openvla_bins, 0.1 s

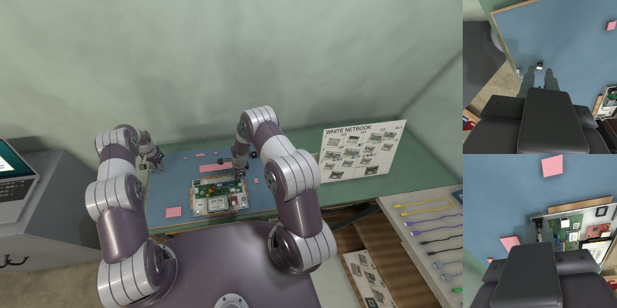R 36 113 916, 0 58 82, 15 81 -57, 13. L -386 63 931, 0 58 81, 97 19 -14, 24. Base. Camera 851, 0 -58 -81

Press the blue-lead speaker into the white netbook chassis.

128 128 128 128 128 128 0 128 128 128 128 128 128 64 128 128 128
